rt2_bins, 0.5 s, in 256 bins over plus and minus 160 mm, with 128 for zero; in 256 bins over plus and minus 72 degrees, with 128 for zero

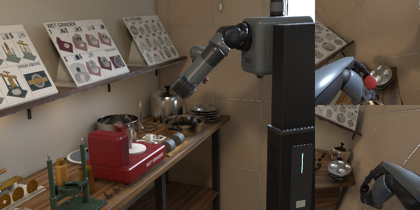R 487 -170 1089, 15 25 -95, 97 14 19, 10, tips 17 26 123, 25 60 125, 6 44 68, -13 41 61. L 494 171 1088, 16 -25 -95, -97 15 -20, 15, tips 16 -22 123, 25 -63 125, 6 -45 63, -13 -42 57. Base. Camera -1623 1039 1473, 94 -27 -22, -28 -96 -4

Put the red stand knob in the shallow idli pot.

0 128 128 128 128 128 128 255 128 128 128 128 128 128 128 128 128 128 128 128 129 127 128 128 128 128 255 128 128 128 128 128 128 128 128 128 128 128 128 169 133 152
